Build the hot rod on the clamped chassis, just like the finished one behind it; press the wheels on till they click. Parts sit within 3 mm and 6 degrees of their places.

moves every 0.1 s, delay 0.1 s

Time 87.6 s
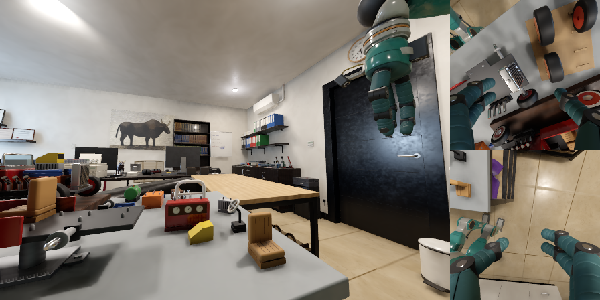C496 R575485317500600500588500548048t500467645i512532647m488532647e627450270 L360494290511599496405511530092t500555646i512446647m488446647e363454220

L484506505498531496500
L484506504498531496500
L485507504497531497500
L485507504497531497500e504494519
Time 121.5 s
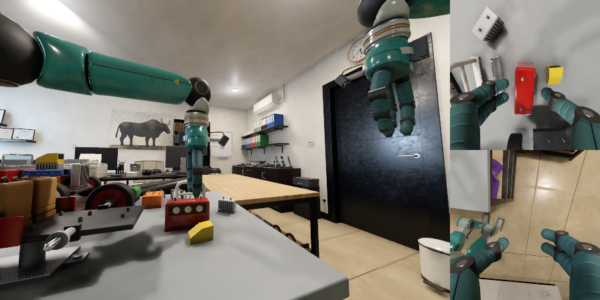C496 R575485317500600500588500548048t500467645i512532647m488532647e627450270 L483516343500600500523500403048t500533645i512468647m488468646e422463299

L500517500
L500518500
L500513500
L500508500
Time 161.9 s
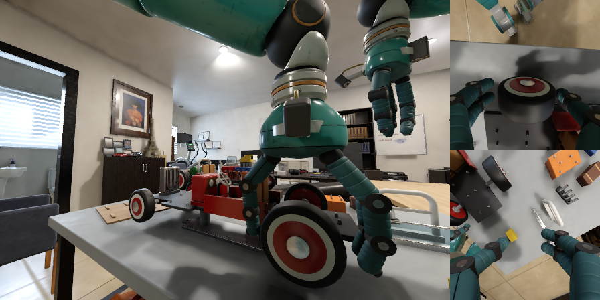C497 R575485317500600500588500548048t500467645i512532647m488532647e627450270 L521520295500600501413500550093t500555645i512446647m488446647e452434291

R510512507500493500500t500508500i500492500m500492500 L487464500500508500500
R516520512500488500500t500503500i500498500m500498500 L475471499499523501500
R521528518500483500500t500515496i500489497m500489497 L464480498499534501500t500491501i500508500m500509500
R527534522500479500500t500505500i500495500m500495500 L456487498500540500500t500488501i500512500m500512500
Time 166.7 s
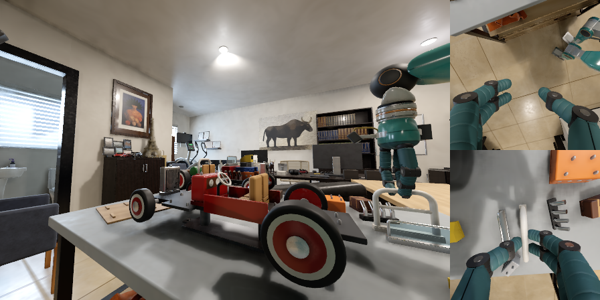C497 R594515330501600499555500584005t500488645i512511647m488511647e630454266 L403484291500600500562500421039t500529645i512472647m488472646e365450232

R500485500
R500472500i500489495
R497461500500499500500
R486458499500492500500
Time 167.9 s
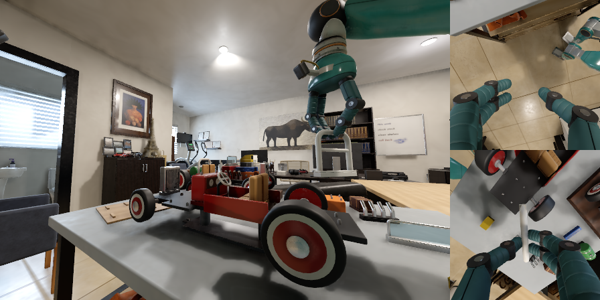C497 R553484326502600500465501594004t500489645i512510646m488511647e615449289 L403484291500600500562500421039t500529645i512472647m488472646e365450232

R441486493500462501500e457491531
R448492494500464500500e461486522
R458499495500469500500e467490516
R473512496500481501500e480500511
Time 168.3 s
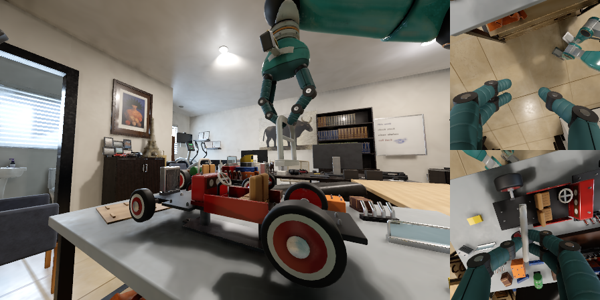C497 R528480324501600500420501560004t500489645i512510646m488511647e597445302 L403484291500600500562500421039t500529645i512472647m488472646e365450232

R486523498e494509507
R495523500e499509504
R499518500e502508502
R500509500e502503500
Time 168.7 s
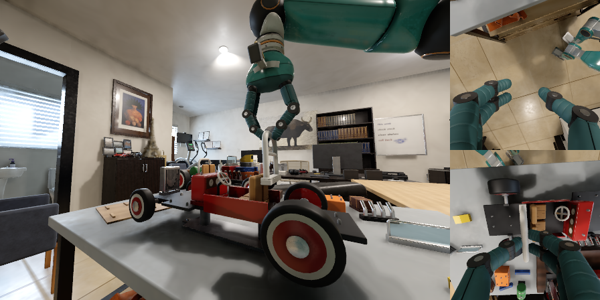C497 R522488323501600500414500552004t500489645i512510646m488511647e592447306 L403484291500600500562500421039t500529645i512472647m488472646e364450232

hold
hold
hold
R502503500501500501500
R502507500503501502500
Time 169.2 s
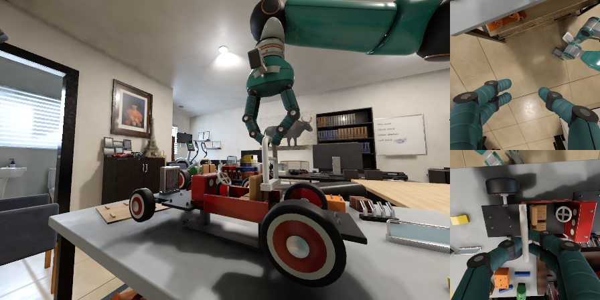C496 R522490323501600500414500552004t500489645i512510646m488511647e593448306 L403484291500600500562500421039t500529645i512472647m488472646e365450232

R502511501
R500515500
R500516500
R500514500
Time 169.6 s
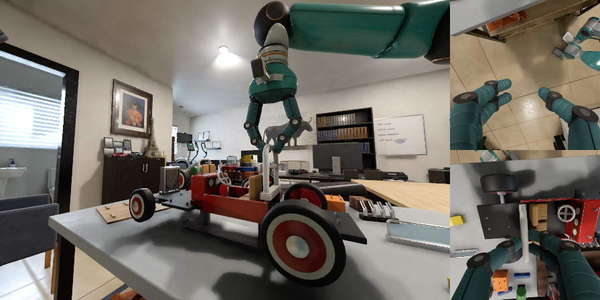C496 R523494323499600503415497552004t500489645i512510646m488511647e595450305 L403484291500600500562500421039t500529645i512472647m488472646e365450232

R500510500
R500508500
R500506500
R500505500
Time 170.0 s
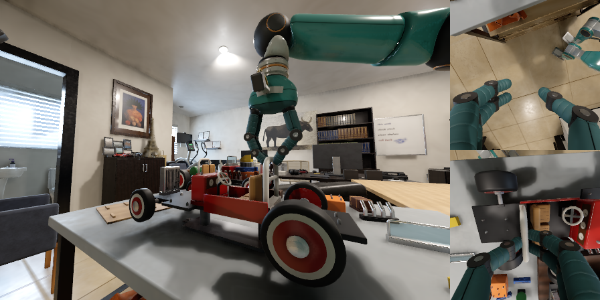C496 R523499323499600503415497552004t500489645i512510646m488511647e595452306 L403484291500600500562500421039t500529645i512472647m488472646e365450232

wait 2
Rt500510496i500492497m500491496
Rt500504499i500497499m500497499
Rt500499500i500501500m500501500
Rt500498500i500502500m500502500
Rt500497500i500503500m500503500
R500501500t500496500i500504500m500504500
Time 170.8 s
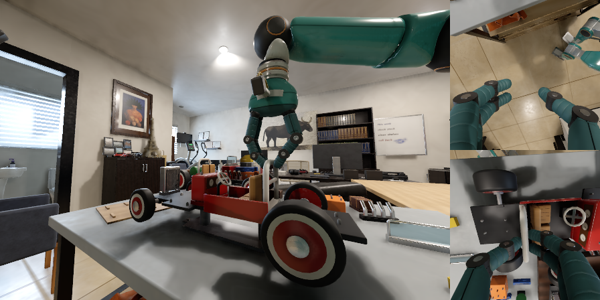C496 R523500323499600503415497552008t500487645i512512647m488512647e596452306 L403484291500600500562500421039t500529645i512472647m488472646e365450232

Rt500496500i500504500m500505500
Rt500496500i500504500
Rm500502500
hold
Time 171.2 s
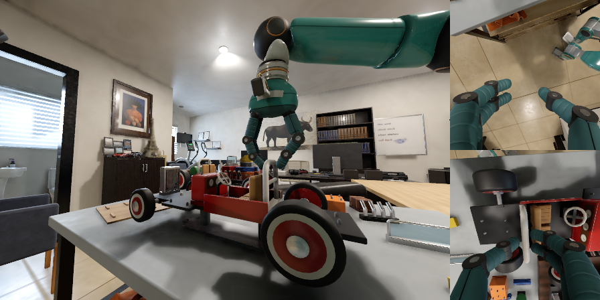C496 R523501323499600503415497552017t500483645i512516646m488517647e596453306 L403484291500600500562500421039t500529645i512472647m488472646e365450232

R500499500
R500494500
R500487500
R502477500
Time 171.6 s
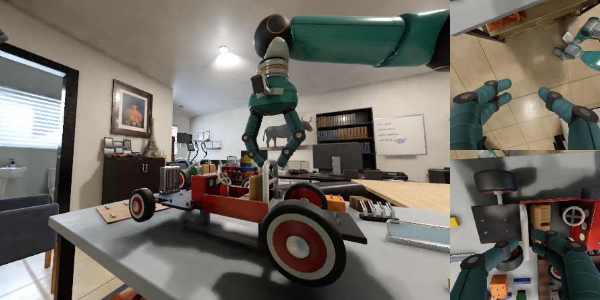C497 R523499323499600503415497552019t500481645i512518646m488517647e596452306 L403484291500600500562500421039t500529645i512472647m488472646e365450232

R508471500500502500500
R522483499500514500500
R536502498500527500500e530497479 L500500500
R546518498499533500500e538504473
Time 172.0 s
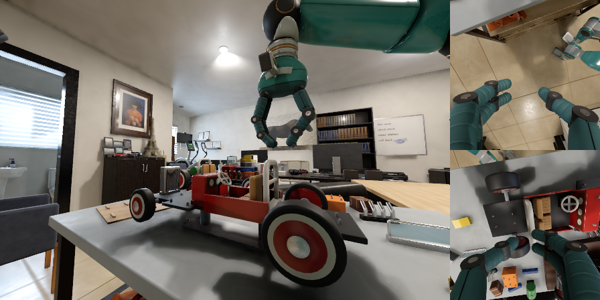C496 R530491323499600503423497564019t500481645i512518646m488517647e599449303 L403484291501600500562500421039t500529645i512472647m488472646e365450232

R550526499499535500500e539507469
R551529499499535500500
R550528498499535500500
R550528498499534500500
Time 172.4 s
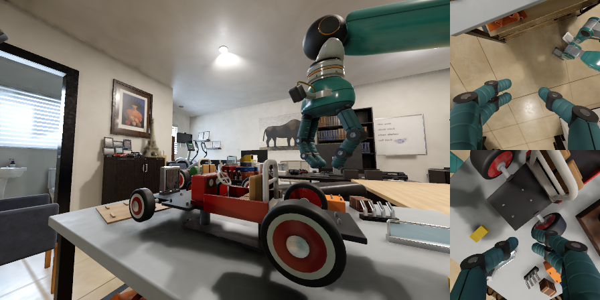C497 R552502322500600502467498594019t500481645i512518646m488517647e615451289 L403484291501600500562500421039t500529645i512472647m488472646e365450232

R550528498499534500500
R550528498499534500500
R549528499499533500500
R543524499500529500500
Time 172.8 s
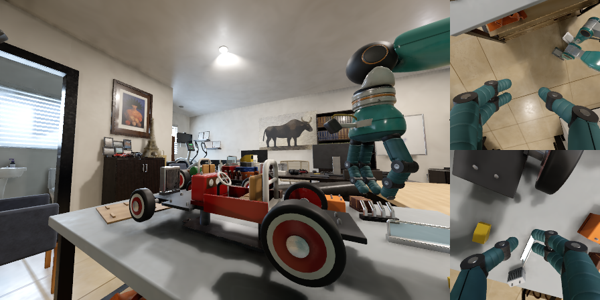C496 R574514320501600500518500598019t500481645i512518646m488517647e627454272 L403484291501600500562500421039t500529645i512472647m488472646e365450232

R536520499500524500500
R525514499500517500500
R515508500500511500500
R506503500
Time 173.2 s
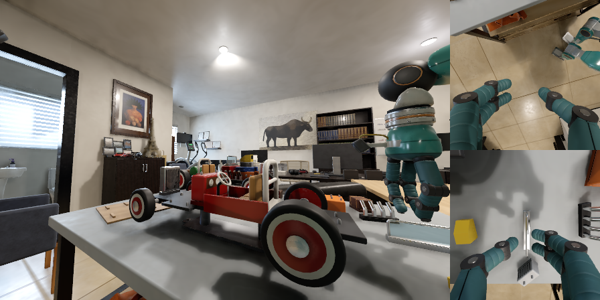C496 R588522319501600500549500587019t500481645i512518646m488517647e631453261 L403484291500600500562500421039t500529645i512472647m488472646e364450232

hold
R500500500
R500500500500500500500
hold
R500504500
